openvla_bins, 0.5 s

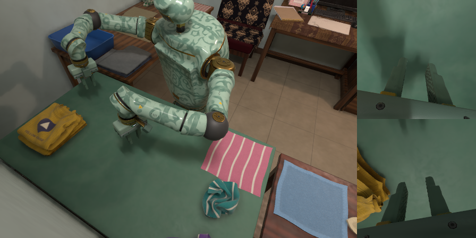R -434 -167 944, -4 64 76, 75 -48 44, 29. L -175 76 763, -4 64 77, -76 48 -44, 29. Base. Camera 1541, 3 -64 -77

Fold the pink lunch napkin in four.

128 128 128 128 128 128 67 128 128 128 128 128 128 68 78 211 151
